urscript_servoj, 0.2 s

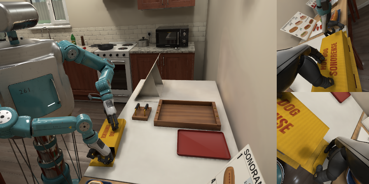R joints 61 -7 -86 56 50 -66 33, 438 85 13, -30 -21 -93, 77 52 -37, 28, tips 16 17 107, 16 76 107, 6 43 74. L joints -13 59 -17 135 26 -57 33, 327 262 77, 1 -1 -100, -95 31 -1, 62, tips 14 -7 124, 21 -86 125, 4 -83 125. Torso joints 417. Base. Camera 1086 -250 670, -66 63 -41, 71 70 -7
servoj([1.0630, -0.1243, -1.5053, 0.9746, 0.8777, -1.1487, 0.5845]) # right
rq_move(182) # right
set_thumb([0.016, 0.017, 0.107]) # right
set_index([0.016, 0.076, 0.107]) # right
set_middle([0.006, 0.043, 0.074]) # right
servoj([-0.2221, 1.0242, -0.2958, 2.3498, 0.4498, -0.9916, 0.5799]) # left
rq_move(91) # left
set_thumb([0.014, -0.007, 0.124]) # left
set_index([0.021, -0.086, 0.125]) # left
set_middle([0.004, -0.083, 0.125]) # left
set_torso([0.417])
set_base([0.000, 0.000, 0.0000])

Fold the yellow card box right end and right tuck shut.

servoj([1.0812, -0.1260, -1.4960, 0.9815, 0.8755, -1.1947, 0.6824]) # right
set_thumb([0.016, 0.016, 0.106]) # right
set_index([0.016, 0.077, 0.107]) # right
set_middle([0.007, 0.043, 0.074]) # right
servoj([-0.2351, 1.0070, -0.3117, 2.3168, 0.4265, -0.9672, 0.5705]) # left
rq_move(130) # left
set_thumb([0.015, -0.013, 0.124]) # left
set_index([0.021, -0.084, 0.125]) # left
set_base([0.000, 0.000, -0.0001])
